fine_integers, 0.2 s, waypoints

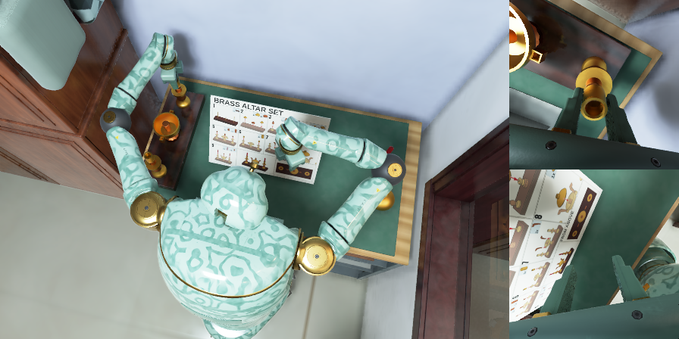R 400 -101 266, 0 -1 -100, -76 -65 0, 47. L 628 384 198, 0 0 -100, 96 27 0, 28. Base. Camera -72 -143 1444, 33 11 -94, 26 -96 -2
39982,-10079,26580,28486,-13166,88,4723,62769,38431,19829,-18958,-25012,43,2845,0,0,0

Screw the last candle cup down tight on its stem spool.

39992,-10080,26579,28489,-13167,82,4723,62795,38333,19866,-24353,-19783,39,2247,-2,0,2
